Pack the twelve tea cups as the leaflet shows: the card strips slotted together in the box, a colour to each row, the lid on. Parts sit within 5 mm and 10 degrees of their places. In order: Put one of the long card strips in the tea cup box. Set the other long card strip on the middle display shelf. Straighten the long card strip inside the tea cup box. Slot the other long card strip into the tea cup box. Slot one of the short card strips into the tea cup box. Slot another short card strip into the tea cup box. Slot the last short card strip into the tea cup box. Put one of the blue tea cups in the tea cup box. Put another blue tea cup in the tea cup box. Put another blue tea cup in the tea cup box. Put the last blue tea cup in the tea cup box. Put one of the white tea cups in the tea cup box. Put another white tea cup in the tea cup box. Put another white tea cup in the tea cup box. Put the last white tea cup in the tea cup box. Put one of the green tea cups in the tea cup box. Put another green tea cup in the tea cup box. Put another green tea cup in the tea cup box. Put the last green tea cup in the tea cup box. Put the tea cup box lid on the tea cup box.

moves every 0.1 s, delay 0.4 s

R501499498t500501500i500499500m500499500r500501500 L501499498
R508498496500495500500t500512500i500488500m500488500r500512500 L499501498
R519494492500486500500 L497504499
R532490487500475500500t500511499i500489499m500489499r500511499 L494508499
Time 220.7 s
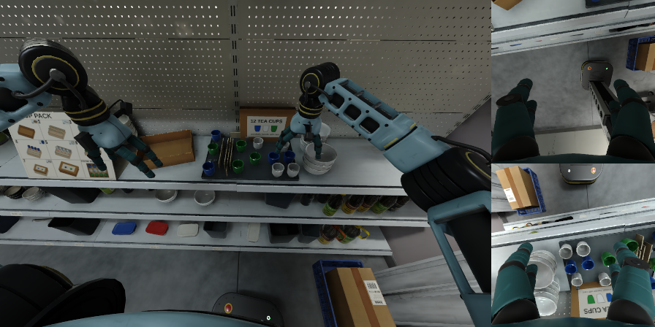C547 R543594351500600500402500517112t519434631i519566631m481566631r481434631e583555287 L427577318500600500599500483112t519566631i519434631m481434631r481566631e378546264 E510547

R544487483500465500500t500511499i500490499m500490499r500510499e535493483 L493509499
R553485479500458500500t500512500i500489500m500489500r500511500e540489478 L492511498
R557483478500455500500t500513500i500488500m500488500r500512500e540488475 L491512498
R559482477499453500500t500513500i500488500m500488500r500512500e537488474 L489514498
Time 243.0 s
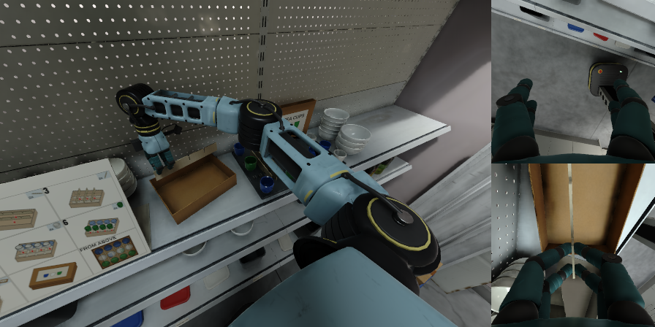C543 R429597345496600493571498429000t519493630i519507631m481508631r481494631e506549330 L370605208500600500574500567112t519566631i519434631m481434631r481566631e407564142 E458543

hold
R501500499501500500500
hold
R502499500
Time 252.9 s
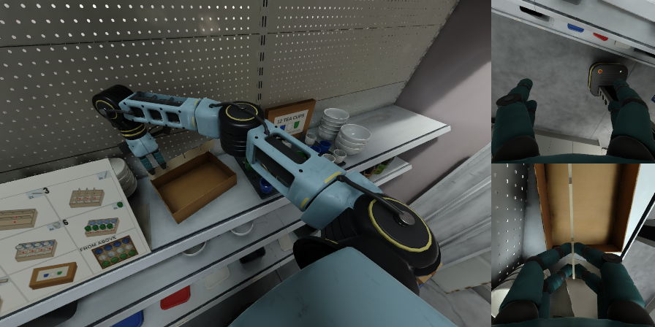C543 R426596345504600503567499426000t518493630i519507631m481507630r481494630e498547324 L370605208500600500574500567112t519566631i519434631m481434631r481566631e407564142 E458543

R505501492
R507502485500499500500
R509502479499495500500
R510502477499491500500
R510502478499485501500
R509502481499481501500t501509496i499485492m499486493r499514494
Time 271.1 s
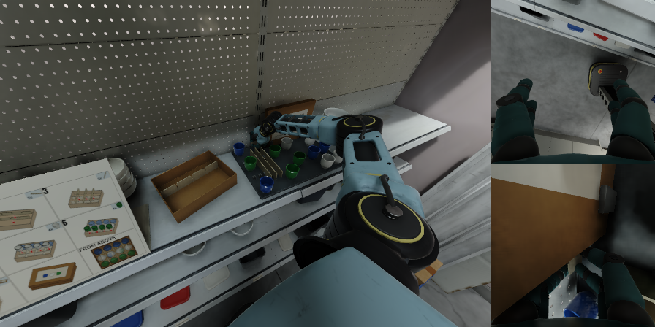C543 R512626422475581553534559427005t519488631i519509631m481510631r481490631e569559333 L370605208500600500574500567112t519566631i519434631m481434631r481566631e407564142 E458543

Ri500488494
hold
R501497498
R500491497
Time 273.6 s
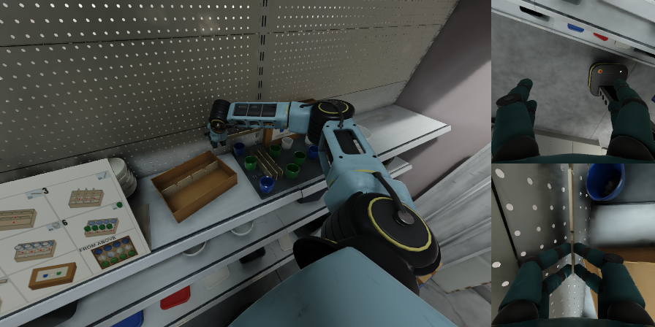C543 R466605395475581553535559427000t519493629i519507630m481508630r481493629e552552339 L370605208500600500574500567112t519566631i519434631m481434631r481566631e407564142 E458543

R467494440481489492500
R466497437480489491500
R465498436480489490500e453493499
R465499435480489490500e451493496
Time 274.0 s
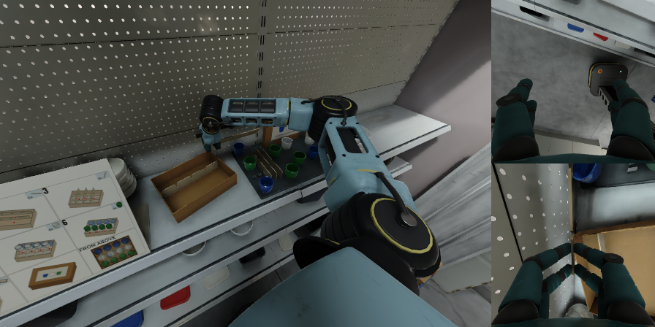C543 R462599381475586545540552424000t519493629i519507630m481508630r481493629e550549339 L370605208500600500574500567112t519566631i519434631m481434631r481566631e406564142 E458543

R465499436480488490500
R466500437481489490500
R469503443484490491500
R473507450487492492500
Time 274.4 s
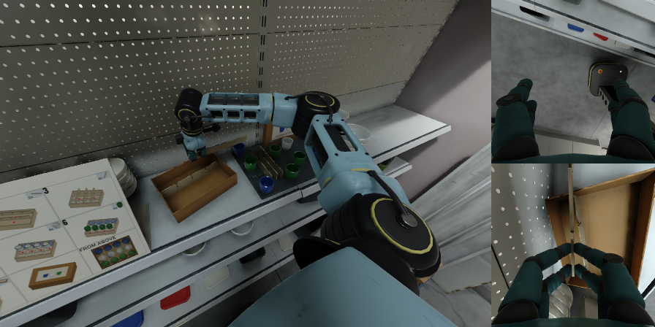C543 R452598362480595524552532421000t519493629i519507630m481508630r481493629e539548339 L370605208500600500574500567112t519566631i519434631m481434631r481566631e407564142 E458543

R482512465491494495500
R490516478
R497513490
R500508496
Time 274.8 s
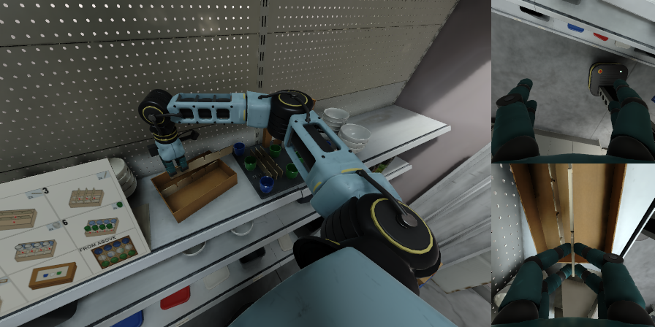C543 R441598342489599503564509424000t519493629i519507630m481508630r481493629e523546337 L370605208500600500574500567112t519566631i519434631m481434631r481566631e407564142 E458543

hold
hold
hold
hold
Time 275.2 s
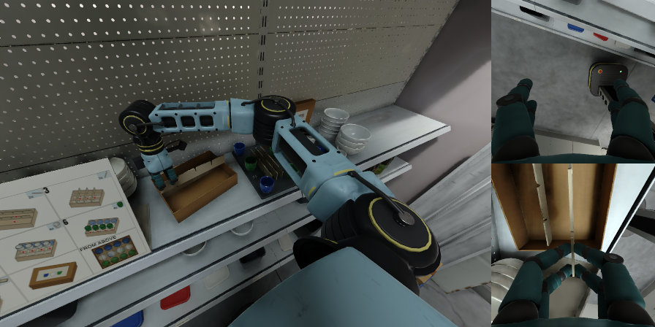C543 R436602333494600495568500426000t519493629i519507630m481508630r481493629e516548335 L370605208500600500574500567112t519566631i519434631m481434631r481566631e407564142 E458543

hold
hold
R503500501
hold
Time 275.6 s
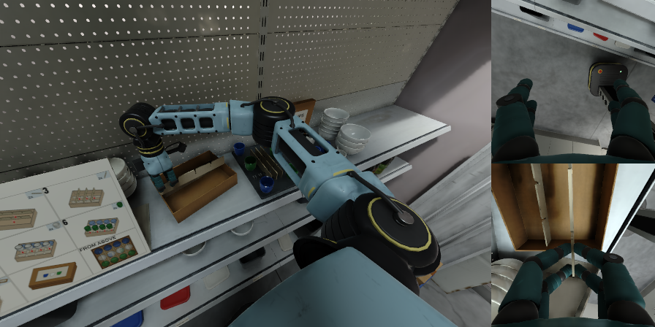C543 R436603332494600495568500427000t519493629i519507630m481508630r481493629e516549335 L370605208500600500574500567112t519566631i519434631m481434631r481566631e407564142 E458543

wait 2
Rt500506498i499487493m499488495r499512495
hold
R502499500500501500500
hold
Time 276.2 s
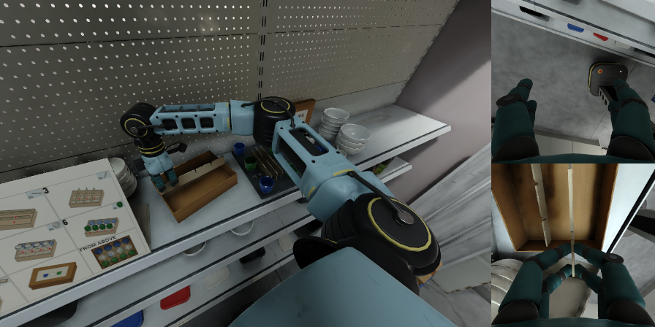C543 R436603332494600495568500427000t519493629i519507630m481508630r481493629e516549335 L370605208500600500574500567112t519566631i519434631m481434631r481566631e407564142 E458543

R502502500501501499500
R502506500501502498500
R501511500502502498500i499487493m499488494r499512494
R501514500
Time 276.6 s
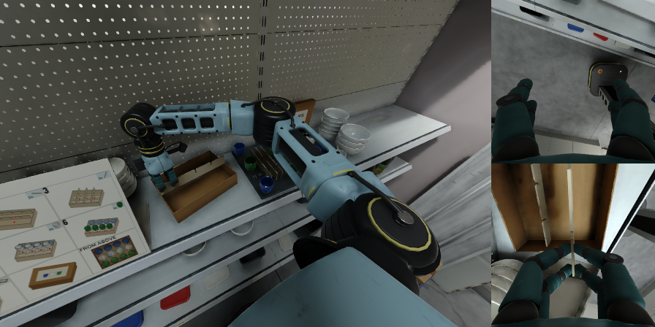C543 R436603332494600495568500426000t519492630i519507630m481508630r481493630e516549335 L370605208500600500574500567112t519566631i519434631m481434631r481566631e407564142 E458543

R502514500
R503512500
R504509501500500500500
R505506503
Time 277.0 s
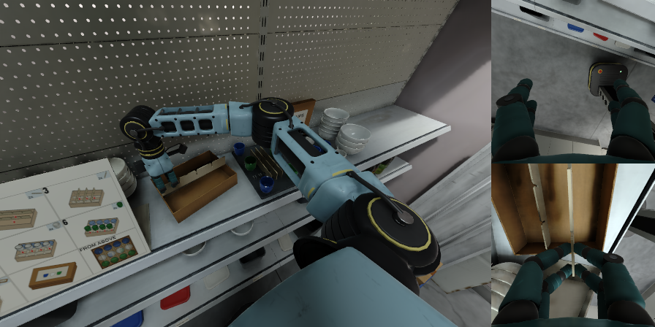C543 R436605333495600496566500425000t519492630i519507630m481508630r481493630e515549335 L370605208500600500574500567112t519566631i519434631m481434631r481566631e407564142 E458543

R505504504
R504504503500500499500i499487493m499488494r499512494
R503506501501500498500i499487493m499487494r499512494
R501509499503500497500i499487493m499487494r499512494
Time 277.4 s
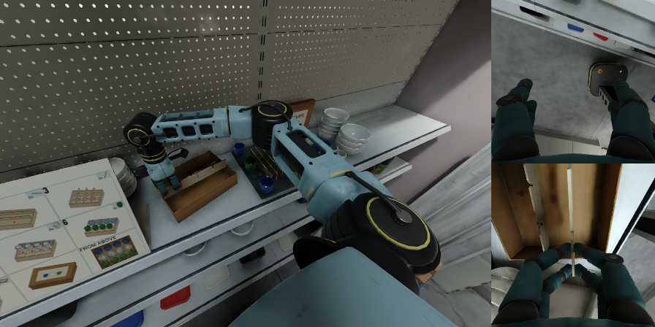C543 R436609333496600497566500425000t519492630i519507630m481508630r481494630e515551335 L370605208500600500574500567112t519566631i519434631m481434631r481566631e407564142 E458543

R500512498504500496500i499487493m499487494r499512494
R500514497504500496500i499487493m499487493r499512494
R500516498503500497500i499487493m499487494r499512494
R500519499i499487493m499487494r499512494
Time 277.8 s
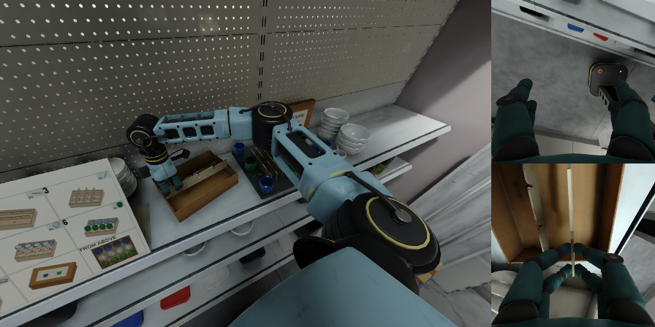C543 R437611334497600497566499425000t519492630i519507630m481508630r481493630e516552335 L370605208500600500574500567112t519566631i519434631m481434631r481566631e407564142 E458543

R501522499i499487493m499488494r499512494
R501526499501500500500i499487493m499487494r499512494
R502526500t501506498i499487493m499488494r499512494
R502523500i499487494m499488494r499512494
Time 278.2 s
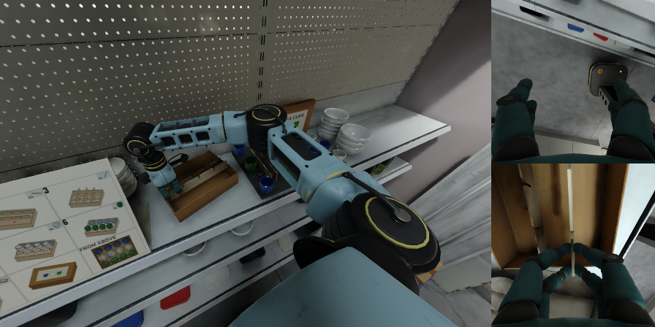C543 R437616333502600501566499425000t519492630i519507630m481508630r481493630e513553334 L370605208500600500574500567112t519566631i519434631m481434631r481566631e407564142 E458543

R502522500t500508496i500488494
hold
hold
R500510500
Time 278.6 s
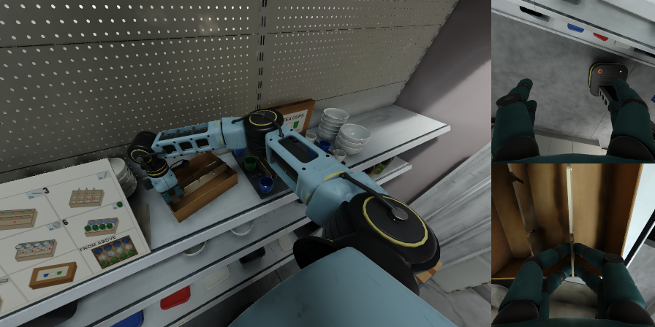C543 R436621333501600501566500425000t519492630i519506629m481507629r481493630e511556334 L370605208500600500574500567112t519566631i519434631m481434631r481566631e406564143 E458543

hold
hold
hold
R501504500
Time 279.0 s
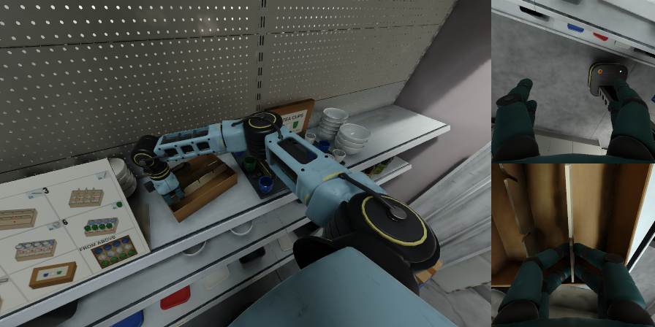C543 R436624334501600501566500425000t519492629i519506629m481507629r481493630e511557334 L370605208500600500574500567112t519566631i519434631m481434631r481566631e406564143 E458543

R502500500
R502497500
R502495500501501500500
R502493500
R502491500t500506498i500490496m500490496r500510495
Rt500505498i500492497m500493497r500508496
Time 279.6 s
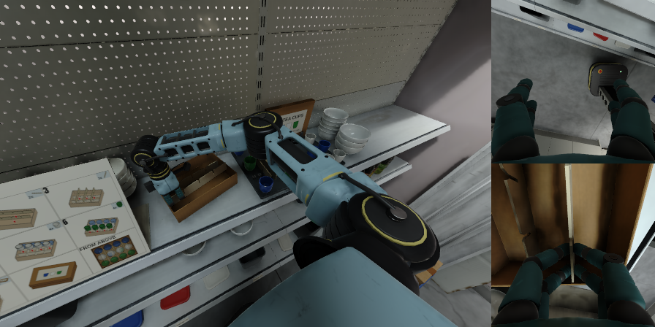C543 R436624334501600501566500425000t519492629i519506629m481507629r481493630e511557334 L370605208500600500574500567112t519566631i519434631m481434631r481566631e406564143 E458543

R502495499500500500500
Rt500505498
hold
hold
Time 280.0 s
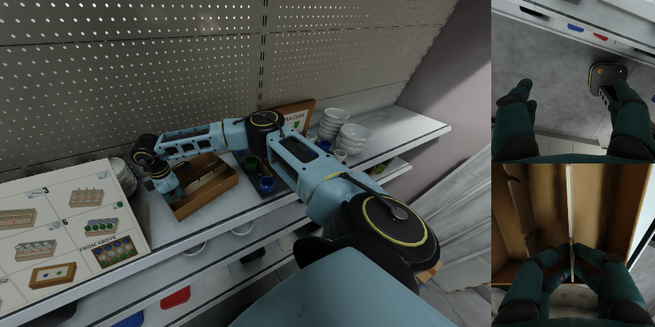C543 R437623333501600502566501424000t519492630i519507629m481507629r481493630e513556334 L370605208500600500574500567112t519566631i519434631m481434631r481566631e407564142 E458543

hold
R502502500
R502504500
R502506500
R502506500
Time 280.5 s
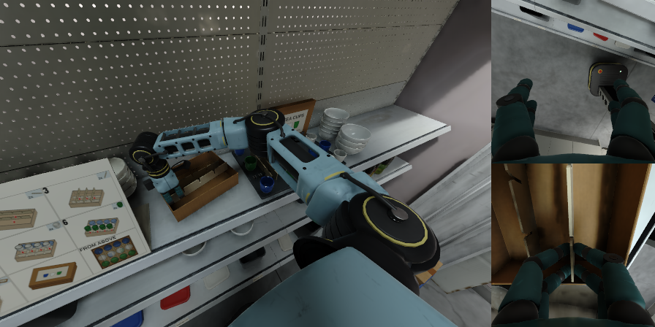C543 R437622333501600502566500424000t519492630i519507630m481507629r481492630e513556334 L370605208500600500574500567112t519566631i519434631m481434631r481566631e407564142 E458543

hold
hold
hold
R501501499501500499500
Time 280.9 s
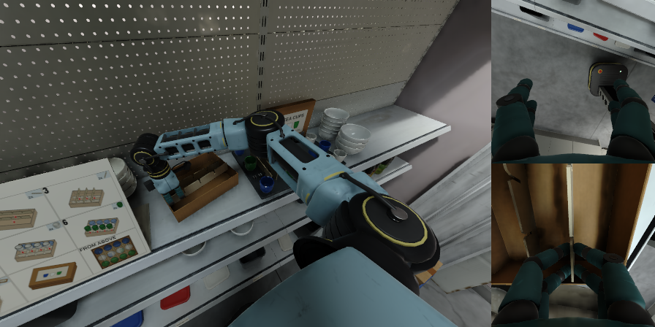C543 R437623333501600502566500424000t519492630i519507630m481507629r481492630e513556334 L370605208500600500574500567112t519566631i519434631m481434631r481566631e407564142 E458543

R501503499502500498500
R500504499503500497500
R500506499504500496500t500506497i500490495m500492496r500510496
Rt500507497i500488494m500490496r500511495
Rt500508496i500487493m500489495r500512494
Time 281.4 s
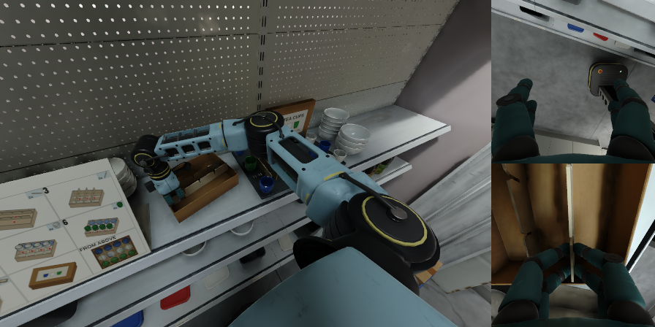C543 R437624333502600502566501424000t519492630i519507630m481507629r481492630e512556334 L370605208500600500574500567112t519566631i519434631m481434631r481566631e407564142 E458543

hold
hold
R502502500
R502499500
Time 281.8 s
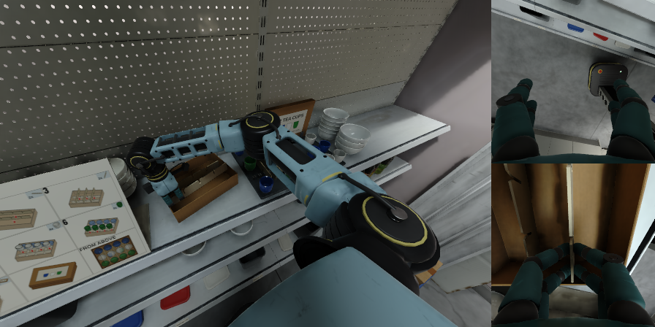C543 R436624333505600505566501425000t519492630i519506629m481507629r481493630e510556333 L370605208500600500574500567112t519566631i519434631m481434631r481566631e407564143 E458543

R502497500
R502495500
R502493500
R502491500t500505498i500492496m500494498r500507497
Rr500508497
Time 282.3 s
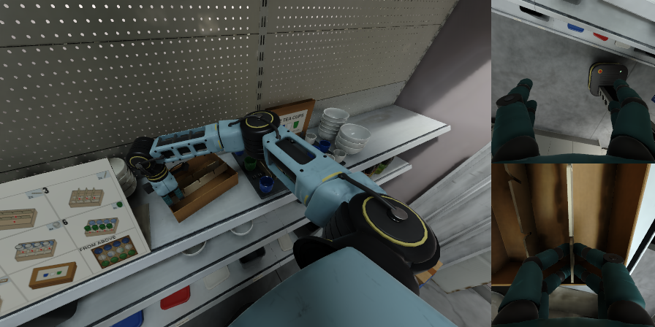C543 R437624333505600506566501425000t519492629i519506629m481506629r481493629e509556333 L370605208500600500574500567112t519566631i519434631m481434631r481566631e407564143 E458543

hold
R502497500t500506498i500490496m500493497
Rt500507497i500489495m500491496r500511495
Rt500508497i500487494m500490496r500512495
